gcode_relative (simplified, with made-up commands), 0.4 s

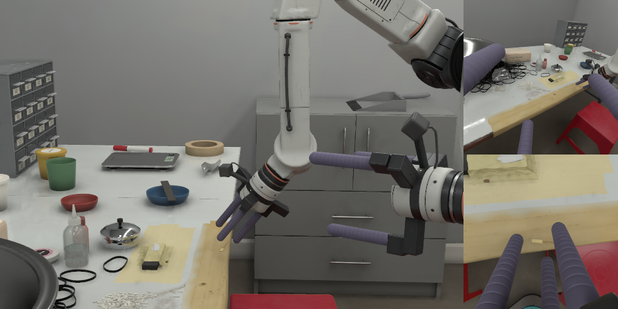R 505 -400 42, 45 -40 -80, 11 -86 49, 43. L 574 108 298, 42 -90 -7, -84 -42 34, 116. Camera 1077 820 544, -42 -88 -24, -90 43 0

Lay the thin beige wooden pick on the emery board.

T1 G91 G1 X12.7 Y-4.4 Z6.5 A8.9 B-7.6 C5.1 S43.5
T2 G91 G1 X-0.1 Y-1.0 Z0.1
